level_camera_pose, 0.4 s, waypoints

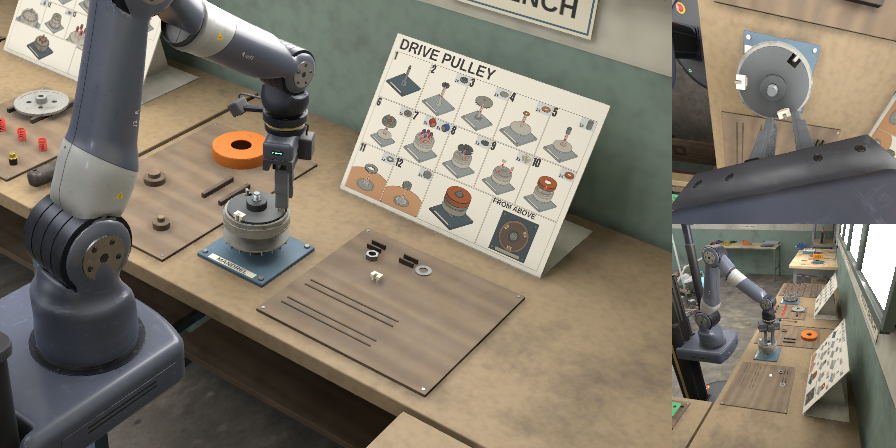R -40 886 1446, 1 100 -1, 17 1 99, 24. Base. Camera 1000, 3 54 84, 100 -5 0
R490722611501600499517501599024 B500500500

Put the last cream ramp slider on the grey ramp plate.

R501717607500600499568501574028
